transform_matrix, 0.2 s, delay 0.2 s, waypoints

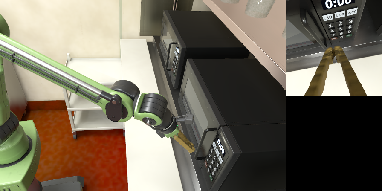R 807 -350 1243, 60 -8 -79, -14 -99 0, 0. Camera 492 -761 1898, 21 72 -66, 97 -23 6
matrix: 0.785 -0.136 0.605 0.807 -0.108 -0.991 -0.082 -0.350 0.611 -0.001 -0.792 1.243; gripper: 0.000

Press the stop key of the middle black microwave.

matrix: 0.784 -0.136 0.605 0.828 -0.108 -0.991 -0.082 -0.350 0.611 -0.001 -0.792 1.186
